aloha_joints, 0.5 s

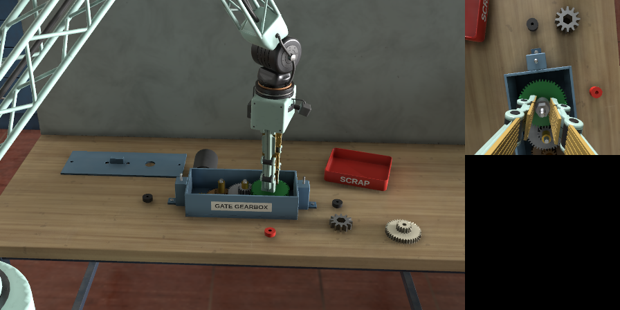R joints 47 41 103 0 35 -122, 550 -568 79, 0 0 -100, -97 26 0, 27. Torso joints 150. Base. Camera -731 -521 884, 87 3 -50, 4 -100 1
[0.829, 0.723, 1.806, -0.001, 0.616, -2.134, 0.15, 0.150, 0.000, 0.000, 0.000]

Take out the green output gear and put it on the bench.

[0.829, 0.701, 1.798, -0.001, 0.645, -2.134, 0.12, 0.150, 0.000, 0.000, 0.000]
